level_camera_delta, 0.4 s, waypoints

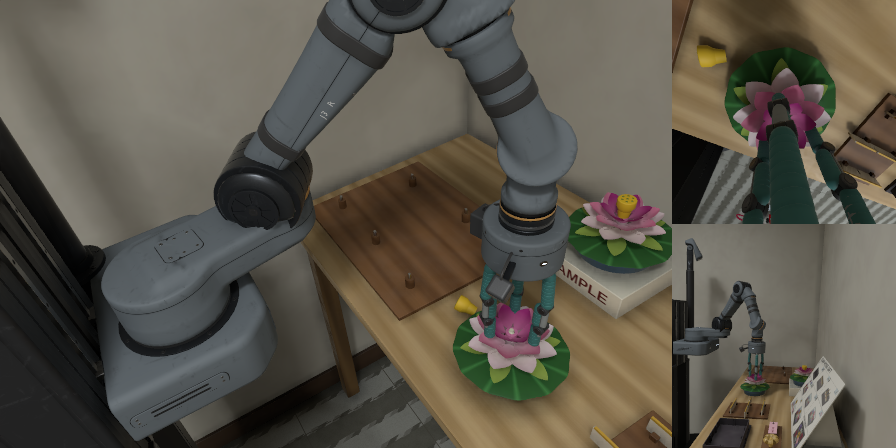R 169 599 466, -1 100 0, 99 1 17, 54. Base. Camera 699, -10 62 78, 99 15 0

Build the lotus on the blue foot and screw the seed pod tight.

R500503500500500499515
